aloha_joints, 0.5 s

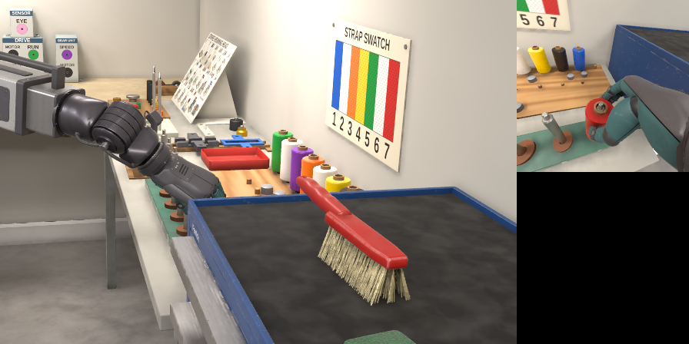R joints 41 84 43 37 -53 -11, 593 -311 125, 27 42 -86, 83 -56 -1, 46, tips 15 15 122, 24 76 123, 6 76 123, -8 28 64, -17 31 57. Torso joints 607. Base. Camera 332 -1589 589, 26 92 -28, 96 -26 4
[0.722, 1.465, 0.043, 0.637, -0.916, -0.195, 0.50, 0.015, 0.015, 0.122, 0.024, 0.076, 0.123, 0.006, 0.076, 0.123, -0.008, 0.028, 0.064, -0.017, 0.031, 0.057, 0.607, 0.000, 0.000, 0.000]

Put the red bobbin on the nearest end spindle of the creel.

[0.722, 1.457, 0.043, 0.637, -0.909, -0.199, 0.34, 0.015, 0.021, 0.121, 0.024, 0.073, 0.123, 0.006, 0.073, 0.123, -0.008, 0.028, 0.063, -0.016, 0.031, 0.058, 0.607, 0.000, 0.000, 0.000]
